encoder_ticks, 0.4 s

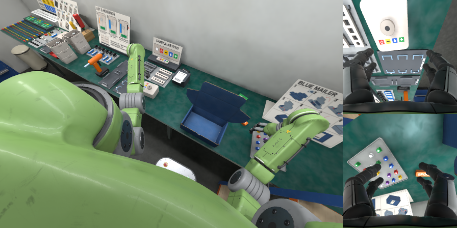R joints 17 -18 69 69 122 144 40, 480 -322 144, 13 -6 -99, 41 91 0, 82, tips 18 -49 146, 18 49 146, -18 49 146, -18 -49 146. L joints 32 12 61 31 31 -118 0, 520 521 124, 3 20 -98, -99 12 0, 115, tips 18 65 147, 18 -65 146, -18 -65 147, -18 65 146. Torso joints 728. Base. Camera 87 34 755, 42 22 -88, 46 -89 0
2243,1841,2829,2830,3434,3690,2500,82,18,-49,146,18,49,146,-18,49,146,-18,-49,146,2409,2182,2741,2402,2396,700,2047,115,18,65,147,18,-65,146,-18,-65,147,-18,65,146,728,0,0,2048

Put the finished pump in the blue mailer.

2238,1831,2836,2836,3428,3695,2500,81,18,-49,146,18,49,146,-18,48,146,-18,-49,146,2415,2182,2740,2403,2399,701,2041,115,18,65,147,18,-66,146,-18,-66,147,-18,66,146,728,64,-83,2108
